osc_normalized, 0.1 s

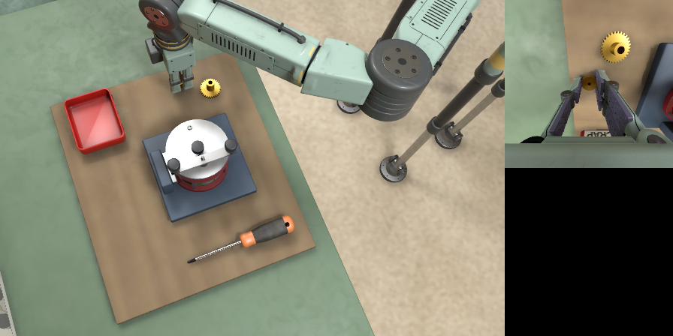R 774 -106 814, 0 0 -100, 12 99 0, 23. Base. Camera 941 377 1752, -21 -25 -95, -88 48 7

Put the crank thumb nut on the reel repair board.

[0.000, 0.004, -0.002, 0.000, 0.000, 0.000, 0.36, 0.000, 0.000, 0.000]
